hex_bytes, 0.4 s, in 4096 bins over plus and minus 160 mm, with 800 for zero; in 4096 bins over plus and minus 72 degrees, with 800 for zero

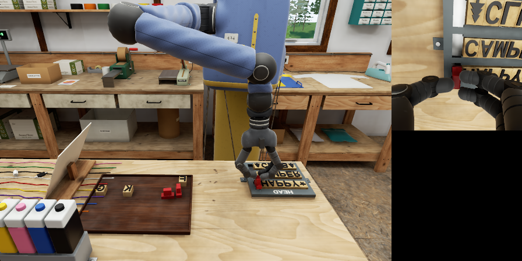R 210 498 656, 6 98 -16, 100 -6 -2, 6, tips 0 -16 159, 15 13 160, -15 13 160. Base. Camera 554, 0 44 90, 100 0 0

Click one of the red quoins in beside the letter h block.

8507E47F780881B7F2FFF800800800800800800800800800800800800
